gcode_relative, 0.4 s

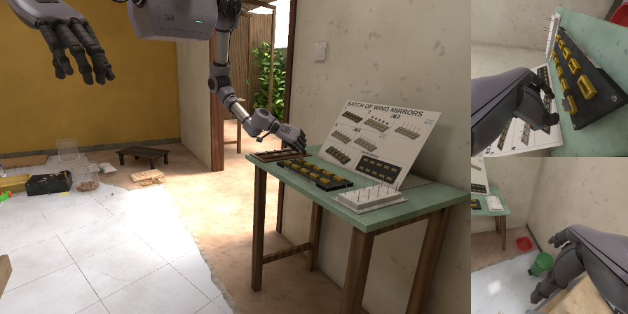R 454 -447 374, -8 16 -98, 93 37 -1, 96, tips 15 -12 123, 26 105 124, 5 106 125, -16 106 122, -40 102 103. L 336 393 53, 21 68 -70, -98 15 -14, 17, tips 15 -24 124, 22 -69 126, 5 -44 73, -11 -40 66, -27 -38 59. Base. Camera 1013 -576 384, -72 63 -30, 66 75 1

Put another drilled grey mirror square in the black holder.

T2 G91 G1 X-18.0 Y3.8 Z13.9 A-15.9 B4.3 C-0.8 S21.6
T2 M100 (thumb) -0.1 2.4 0.0
T2 M100 (index) 0.4 -3.3 0.0
